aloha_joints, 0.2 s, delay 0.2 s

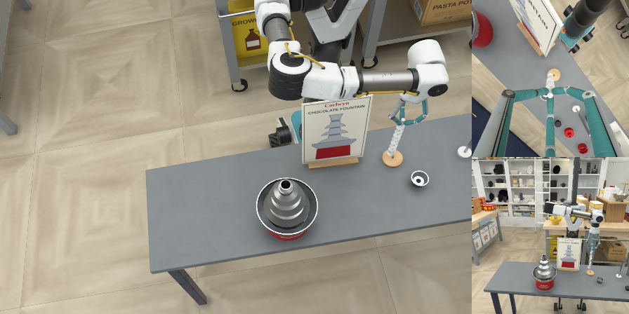R joints 105 12 -101 97 -77 81 156, 411 104 278, 0 0 -100, -29 96 0, 7, tips 0 -10 199, 8 5 199, -8 5 199. Torso joints 420. Base. Camera 1087 -430 1519, -49 1 -87, 21 97 -11
[1.839, 0.204, -1.764, 1.687, -1.337, 1.406, 2.720, 0.04, 0.000, -0.010, 0.199, 0.008, 0.005, 0.199, -0.008, 0.005, 0.199, 0.420, 0.000, 0.000, 0.000]

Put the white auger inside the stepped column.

[1.949, 0.421, -1.719, 1.733, -1.241, 1.527, 2.560, 0.00, 0.000, -0.001, 0.195, -0.004, -0.003, 0.193, 0.004, -0.003, 0.193, 0.420, 0.000, 0.000, 0.000]
